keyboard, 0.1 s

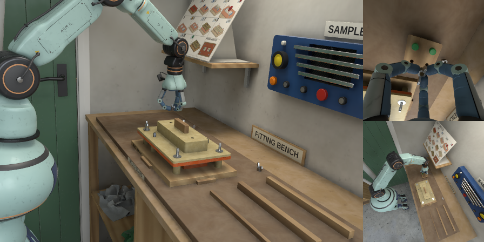R -10 369 1371, 2 100 7, 98 -3 21, 11, tips 0 -16 132, 10 5 131, -11 7 131. Base. Camera 475, 2 29 96, 100 -6 0

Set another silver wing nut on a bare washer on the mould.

> d8 r5 s26 x11
